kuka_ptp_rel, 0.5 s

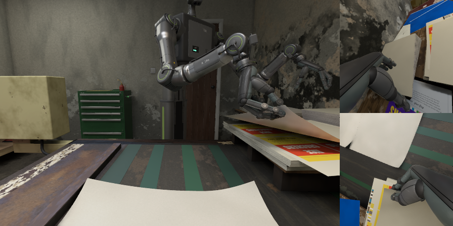R joints 29 27 83 19 -88 151, 771 -448 229, 80 25 -55, -37 -52 -77, 0, tips 17 44 149, 29 59 149, 7 59 150, -12 51 66, -26 50 60. L joints 34 14 98 10 -94 11, 729 265 294, 0 0 -100, -100 0 0, 114, tips 18 13 147, 25 -124 148, 5 -124 149, -15 -125 145, -33 -123 122. Torso joints 883. Camera 923 -1018 306, -72 67 -16, 68 73 0

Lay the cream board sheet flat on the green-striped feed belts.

R: PTP_REL {A1 -3.39, A2 2.10, A3 4.72, A4 2.12, A5 -1.12, A6 0.97}
R: GRIP(0.1)
L: PTP_REL {A1 -0.02, A2 -0.02, A3 0.10, A4 -0.02, A5 -0.06, A6 0.00}
